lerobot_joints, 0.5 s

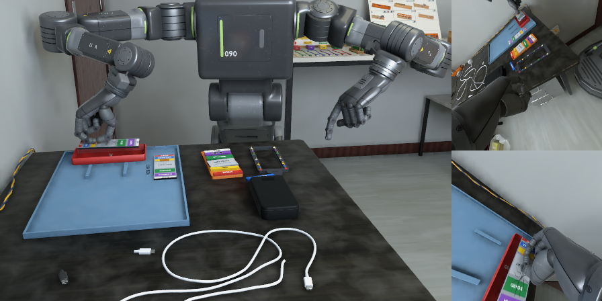R joints 99 57 -99 114 61 -109 137, 468 -346 788, 0 0 -100, 14 -99 0, 0, tips 17 39 107, 20 51 107, 7 45 63, -10 42 56, -22 42 51. L joints 65 62 -46 107 95 -80 -35, 464 264 822, -3 11 -99, -29 95 11, 0, tips 33 -77 94, 28 -109 121, 6 -41 64, -10 -37 59, -22 -37 55. Torso joints 169. Base. Camera 1502 32 1161, -94 -6 -35, -6 100 -1
{"right_j1.pos": 99.4, "right_j2.pos": 56.7, "right_j3.pos": -98.6, "right_j4.pos": 113.8, "right_j5.pos": 60.7, "right_j6.pos": -109.2, "right_j7.pos": 137.0, "right_grip.pos": 0, "right_thumb_x.pos": 17.3, "right_thumb_y.pos": 38.8, "right_thumb_z.pos": 106.6, "right_index_x.pos": 19.5, "right_index_y.pos": 51.1, "right_index_z.pos": 107.4, "right_middle_x.pos": 6.6, "right_middle_y.pos": 44.8, "right_middle_z.pos": 62.7, "right_ring_x.pos": -10.4, "right_ring_y.pos": 42.1, "right_ring_z.pos": 56.4, "right_little_x.pos": -21.8, "right_little_y.pos": 41.6, "right_little_z.pos": 51.0, "left_j1.pos": 65.3, "left_j2.pos": 62.2, "left_j3.pos": -46.3, "left_j4.pos": 107.0, "left_j5.pos": 95.1, "left_j6.pos": -80.0, "left_j7.pos": -35.2, "left_grip.pos": 0, "left_thumb_x.pos": 33.2, "left_thumb_y.pos": -77.4, "left_thumb_z.pos": 94.5, "left_index_x.pos": 28.4, "left_index_y.pos": -109.4, "left_index_z.pos": 121.3, "left_middle_x.pos": 5.6, "left_middle_y.pos": -40.5, "left_middle_z.pos": 64.2, "left_ring_x.pos": -9.8, "left_ring_y.pos": -37.2, "left_ring_z.pos": 58.9, "left_little_x.pos": -22.1, "left_little_y.pos": -37.5, "left_little_z.pos": 54.6, "t1.pos": 168.6, "forward.pos": 0.0, "left.pos": 0.0, "turn_left.pos": 0.0}

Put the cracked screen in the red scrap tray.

{"right_j1.pos": 96.1, "right_j2.pos": 56.1, "right_j3.pos": -99.7, "right_j4.pos": 112.6, "right_j5.pos": 57.8, "right_j6.pos": -106.5, "right_j7.pos": 137.7, "right_grip.pos": 0, "right_thumb_x.pos": 19.7, "right_thumb_y.pos": 52.8, "right_thumb_z.pos": 97.4, "right_index_x.pos": 22.0, "right_index_y.pos": 38.2, "right_index_z.pos": 98.3, "right_middle_x.pos": 6.6, "right_middle_y.pos": 44.6, "right_middle_z.pos": 62.5, "right_ring_x.pos": -10.4, "right_ring_y.pos": 41.9, "right_ring_z.pos": 56.6, "right_little_x.pos": -21.3, "right_little_y.pos": 41.5, "right_little_z.pos": 51.0, "left_j1.pos": 65.2, "left_j2.pos": 62.3, "left_j3.pos": -46.3, "left_j4.pos": 107.0, "left_j5.pos": 95.2, "left_j6.pos": -80.0, "left_j7.pos": -35.2, "left_grip.pos": 0, "left_thumb_x.pos": 33.3, "left_thumb_y.pos": -77.6, "left_thumb_z.pos": 94.4, "left_index_x.pos": 28.3, "left_index_y.pos": -109.5, "left_index_z.pos": 121.3, "left_middle_x.pos": 5.7, "left_middle_y.pos": -40.3, "left_middle_z.pos": 64.7, "left_ring_x.pos": -9.7, "left_ring_y.pos": -37.2, "left_ring_z.pos": 59.5, "left_little_x.pos": -21.6, "left_little_y.pos": -37.5, "left_little_z.pos": 54.6, "t1.pos": 168.6, "forward.pos": 0.0, "left.pos": 0.0, "turn_left.pos": 0.0}
